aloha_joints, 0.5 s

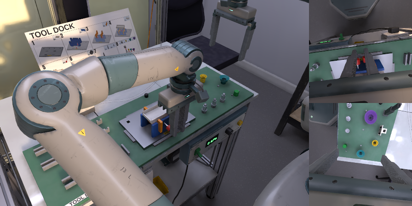R joints 146 42 -125 90 -51 97 -52, 554 -316 1050, 0 0 -100, 100 2 0, 128. L joints 125 20 -96 115 -58 83 -87, 435 18 924, 0 0 -100, -2 100 0, 22. Torso joints 462. Base. Camera 60 400 1485, 60 -46 -65, -60 -80 2
[2.174, 0.353, -1.668, 2.014, -1.009, 1.442, -1.526, 0.17, 2.548, 0.725, -2.176, 1.577, -0.893, 1.697, -0.911, 1.00, 0.462, 0.000, 0.000, 0.000]

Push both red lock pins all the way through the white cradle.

[2.160, 0.353, -1.672, 1.974, -1.023, 1.461, -1.561, 0.17, 2.548, 0.725, -2.176, 1.577, -0.893, 1.697, -0.911, 1.00, 0.462, 0.000, 0.000, 0.000]
